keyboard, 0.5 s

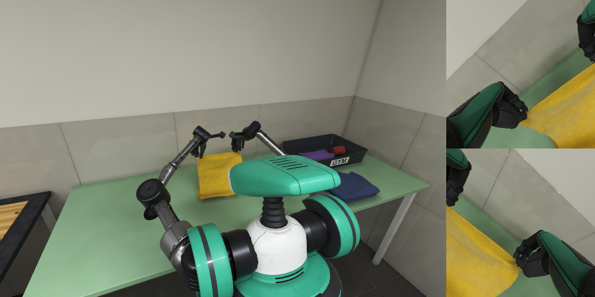R 78 534 1044, -6 99 14, -40 -16 90, 0, tips 14 47 122, 24 55 125, 4 56 126, -13 49 122, -28 51 110. L -115 531 979, -5 99 15, 28 15 -95, 0, tips 14 -39 125, 22 -51 126, 2 -49 126, -13 -47 122, -28 -49 109. Base. Camera 774, 0 45 89, 100 -1 0

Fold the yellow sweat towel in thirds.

-
